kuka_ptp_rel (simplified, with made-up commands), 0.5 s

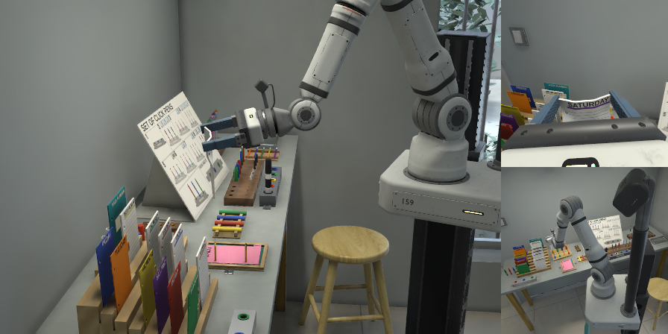R joints 39 23 130 25 -53 -18, 476 -432 1116, 50 -84 -21, -84 -53 12, 94. Torso joints 554. Base. Camera 1722 303 1531, -85 -43 -32, -45 89 0

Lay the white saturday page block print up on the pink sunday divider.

PTP_REL {A1 9.06, A2 7.08, A3 7.86, A4 -21.76, A5 -2.96, A6 15.12}
GRIP(92.8)
